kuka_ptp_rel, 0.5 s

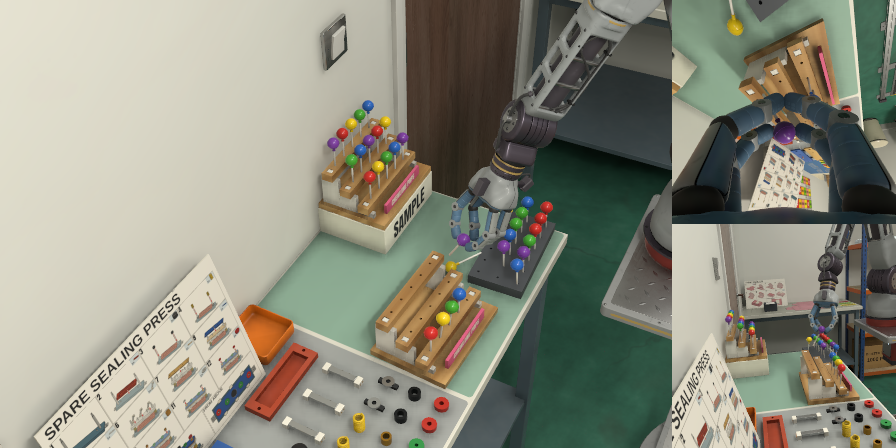R joints -23 12 142 -105 -14 -22, 614 220 181, 24 36 -90, -89 46 -5, 0, tips 18 -6 146, 18 7 146, -18 19 146, -18 -19 146. Torso joints 463. Base. Camera 158 1352 1350, 41 -61 -68, -86 -51 -7

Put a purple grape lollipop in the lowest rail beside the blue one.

PTP_REL {A1 5.93, A2 12.60, A3 -6.34, A4 -8.63, A5 -17.71, A6 13.51}
